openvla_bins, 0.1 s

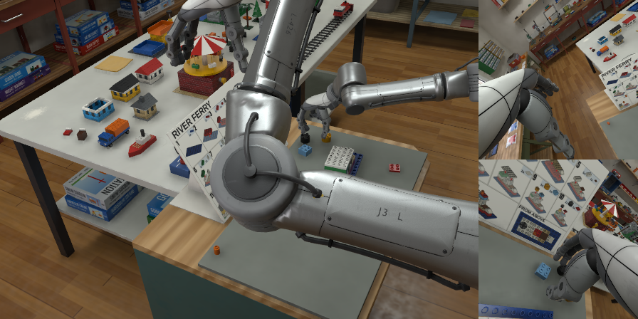R 233 -88 1508, 7 80 60, -76 -35 55, 50, tips 13 17 134, 25 84 136, 6 82 135, -11 43 72. L -43 -173 829, 6 80 60, 90 21 -37, 104, tips 9 10 133, 25 -112 135, 6 -113 135, -11 -113 131. Base. Camera 957, -6 -80 -60

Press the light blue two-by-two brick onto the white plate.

126 131 134 127 130 130 110 128 128 128 128 128 128 128 128 128 128 128 128 128 128 128 128 128 128 255 128 128 128 128 128 128 128 128 128 128 128 128 128 128 128
